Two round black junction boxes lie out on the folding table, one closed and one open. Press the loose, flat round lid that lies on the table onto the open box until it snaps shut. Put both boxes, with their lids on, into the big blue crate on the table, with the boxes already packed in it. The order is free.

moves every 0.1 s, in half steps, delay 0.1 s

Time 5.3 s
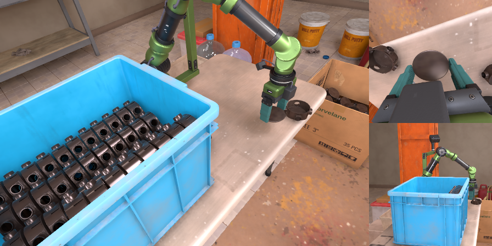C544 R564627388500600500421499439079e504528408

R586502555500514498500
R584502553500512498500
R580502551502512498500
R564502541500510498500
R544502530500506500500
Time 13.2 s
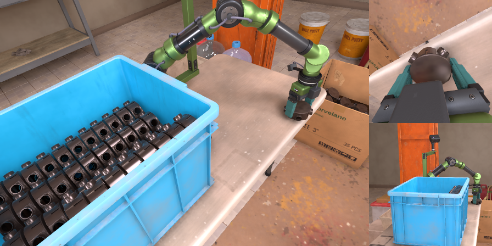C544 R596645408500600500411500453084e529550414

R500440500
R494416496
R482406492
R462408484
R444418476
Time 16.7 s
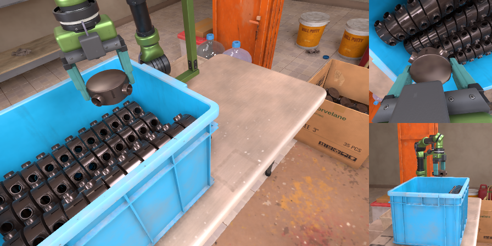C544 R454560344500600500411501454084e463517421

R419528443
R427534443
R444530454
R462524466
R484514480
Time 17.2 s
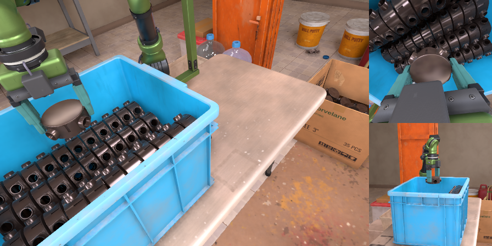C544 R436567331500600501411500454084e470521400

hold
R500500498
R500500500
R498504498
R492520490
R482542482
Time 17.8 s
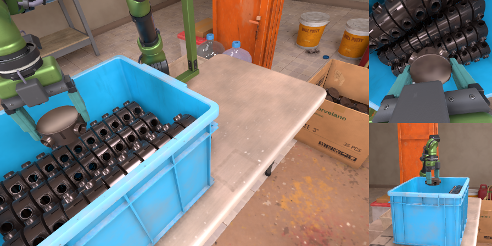C544 R433569329500600500411500453084e470522397

R478566478
R478580478
R486586486
R492586494
R498570498
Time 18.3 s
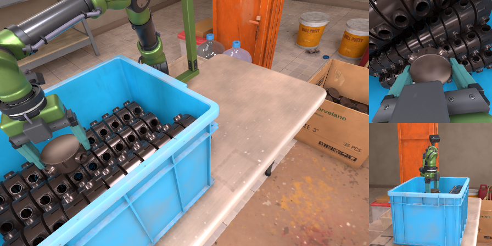C544 R428587324500600500411500453084e470526389

R500548500
R500530500
R500520500
R500516500
R500514500
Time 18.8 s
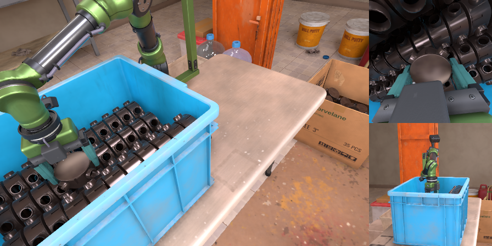C544 R428600323500600500411500453084e470527387

R500508500
hold
hold
R502502500500500500510
R502500500
R500500500
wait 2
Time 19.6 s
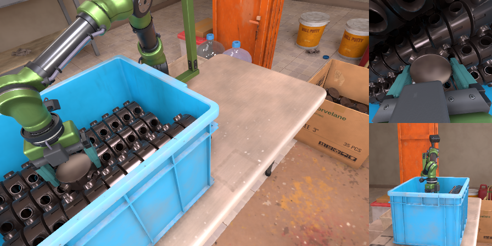C544 R428602323500600500411500454093e470527386

hold
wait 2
R500470500
R500438500
R500416500500506500500
R500404500500512500500
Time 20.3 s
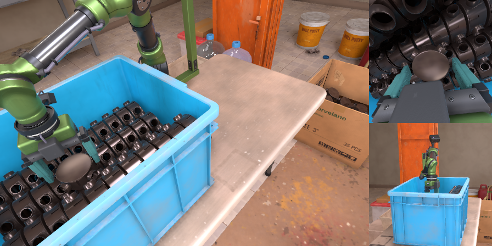C544 R428595323500600500411500453094e470526388

R502398502500518500500e500498504
R508398508500522500500
R532412522500524500500
R556432536500524500500
R574460549502522500500
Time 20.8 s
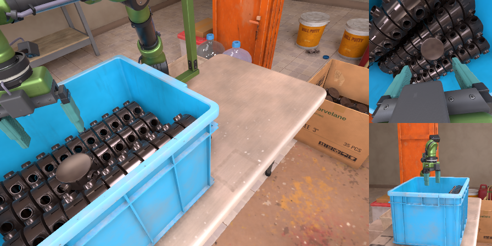C544 R431568326500600499405499470094e470524392

R581482557502518498500
R585496561502516498500
R587500561502516500500
R589502561500516500500
R587502561500514500500
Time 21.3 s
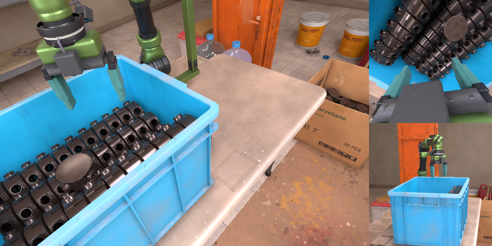C544 R453562341500600500401500487094e466517417

R587502561502514498500
R587500561502514498500
R589500561502514500500
R589500561502516500500
R587502561500516500500
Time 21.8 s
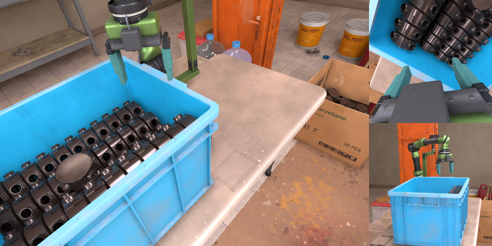C544 R475562356500600500400500500094e454518431

R585504561500514498500
R583512559500514498500
R579528557502514498500
R560556545502512498500
R536582530500508500500
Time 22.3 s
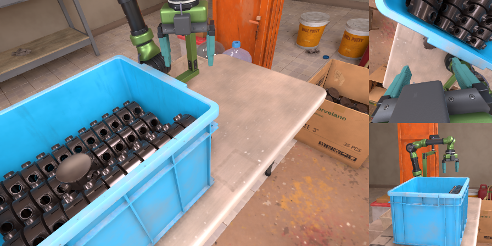C544 R501566374500600500401500516094e452519434

R514598518
R498604508
R492604502
R490604502
R490604502
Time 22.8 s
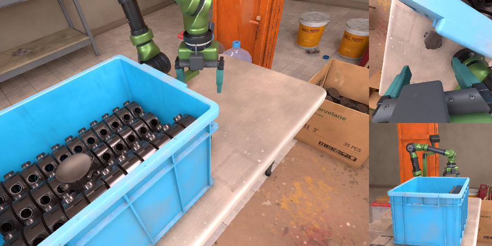C544 R505592379499600500402499519094e453518434

R490602502500500498500
R490600500
R490596500
R492576502
R494554502
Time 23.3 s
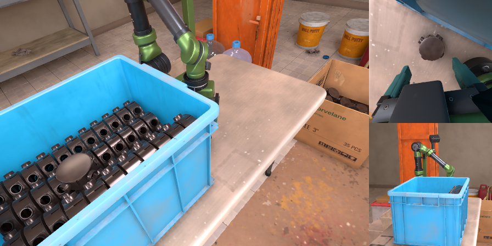C544 R502621379500600500402500519094e462517427

R496528500
hold
hold
hold
R498526492500504500500
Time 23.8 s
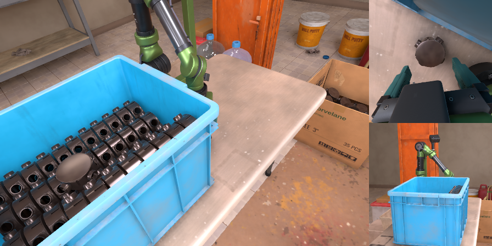C544 R501628380500600500402500519094e466517423

R496550486500508500500
R496556490
R498552496500502500500
R500546500
R500540500498500500460
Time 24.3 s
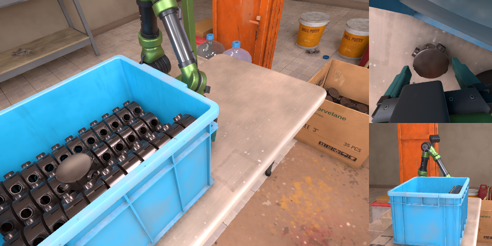C544 R500640377500600500403500523094e476518414

R500524500498500500460
R500508500500500500460
hold
hold
R500500500500500500490
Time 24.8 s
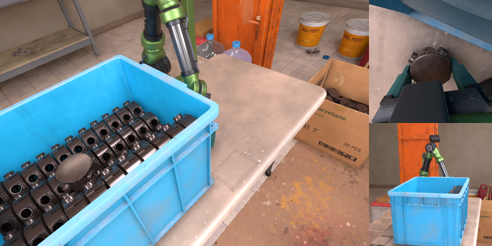C544 R500645377500600500403500523084e481520410

R500500500500500500490
R500500500500500500490
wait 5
R504472502
R508440506
R510418508
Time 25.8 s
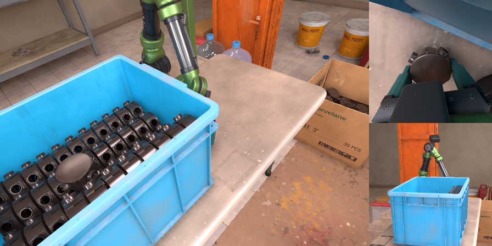C544 R501641378500600500403500523084e479519412

R510404508
R510396506
R508396504
R506396500
R506396498e456506526
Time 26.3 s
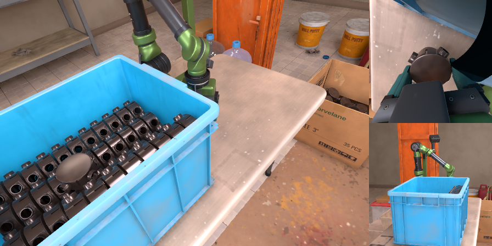C544 R503614379500600499403500523084e459517428

R506396498
R506396496
R506396496
R506396496
R504396494
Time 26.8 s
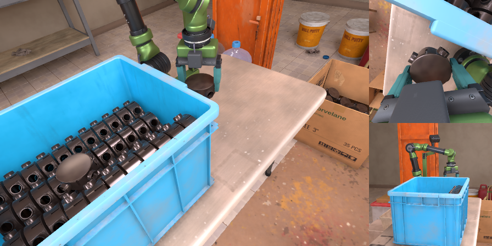C544 R505585378500600500403500523084e451519434

R498398490
R478408480
R454424470
R432452457
R418476449
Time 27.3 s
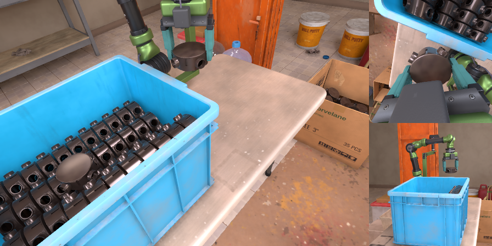C544 R500562374500600500403500523084e452519434

R410492447
R408500447
R408502447
R410504449
R410508449
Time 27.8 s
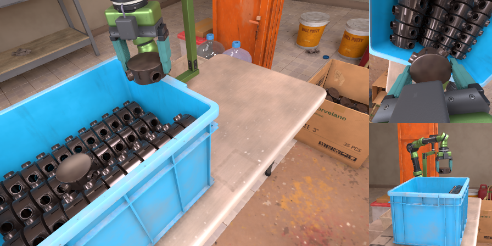C544 R473559358500600500403500523084e453518432

R412516449
R420540455
R434562461
R458582474
R478598486
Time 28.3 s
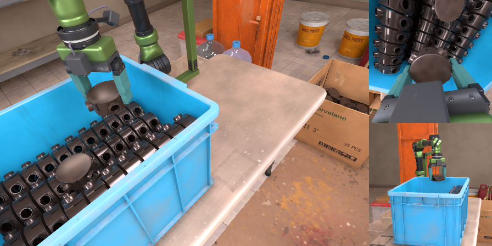C544 R452570346500600500403500523084e461517424

R492604494
R498600500
R502586502
R502566500
R502542500
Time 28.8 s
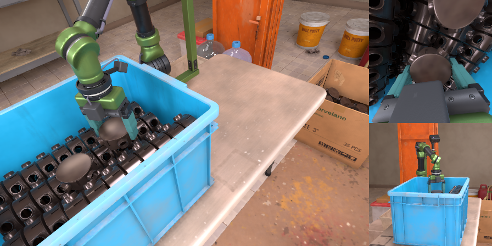C544 R450594345500600500403500523084e464517419

R500524500
R500518500
R500516500
hold
R500504500
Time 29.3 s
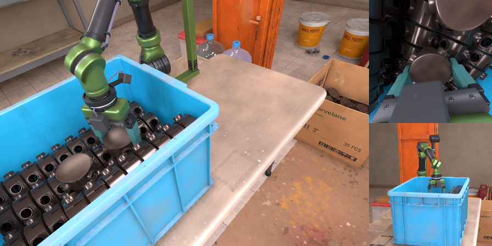C544 R450602345500600500403500523084e466517417

hold
hold
R500500500
hold
hold
hold
R500500500500500500510
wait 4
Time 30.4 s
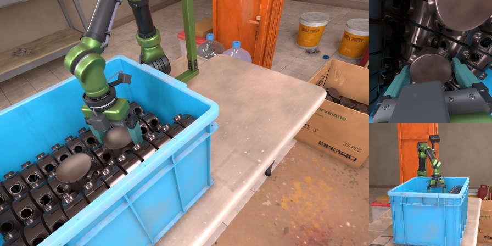C544 R450602345500600500403500523094e466517417

hold
R500492500
R500476500
R502456500
R502436500
R500420500
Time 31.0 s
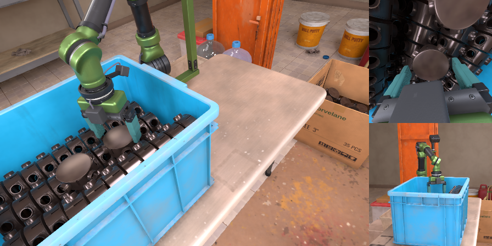C544 R450596345500600500403500523094e465517419

R500408500
R500402500
R500400500
R500410500
R502432500
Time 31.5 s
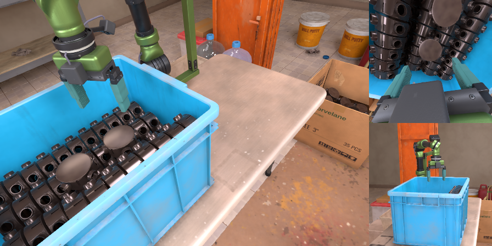C544 R450568345500600499403500523094e462517422

R502456500
R500480500
hold
R500500500
hold
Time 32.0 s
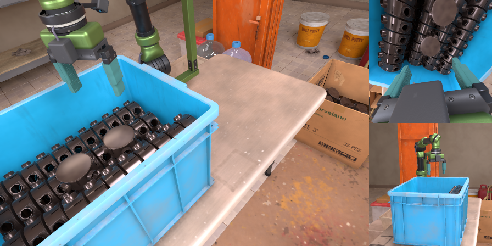C544 R450560345500600500403500523094e463517421

hold
hold
hold
hold
hold
